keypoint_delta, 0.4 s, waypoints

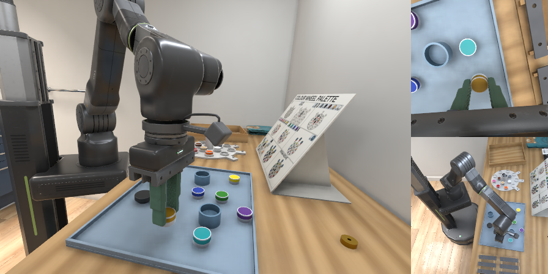R -57 193 279, 0 100 0, -38 0 -92, 29. Camera 249, 1 22 97, 100 -5 0

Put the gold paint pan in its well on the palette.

R541485629490499475512499528
